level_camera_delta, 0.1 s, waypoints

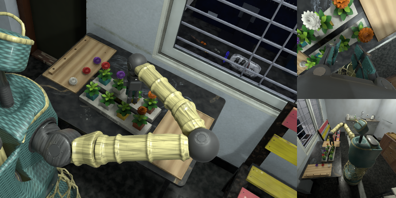R 97 1212 981, 0 100 0, 14 0 -99, 43. Base. Camera 1428, 12 77 62, 99 -15 0

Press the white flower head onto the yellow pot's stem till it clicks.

R382521581499500500516 B500500500
